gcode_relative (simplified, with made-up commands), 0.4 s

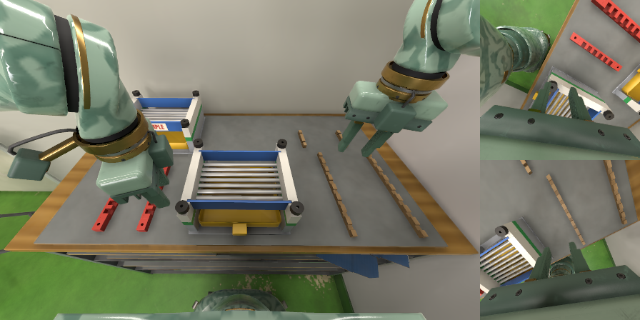R 416 -239 218, 0 0 -100, -31 -95 0, 36. L 328 143 195, 1 0 -100, 96 29 1, 35. Base. Head 0 50. Camera 183 0 456, 64 0 -77, 0 -100 0

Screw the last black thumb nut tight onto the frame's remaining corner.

T2 G91 G1 X3.5 Y13.4 Z5.0 A-0.4 B0.1 C40.1 S35.3
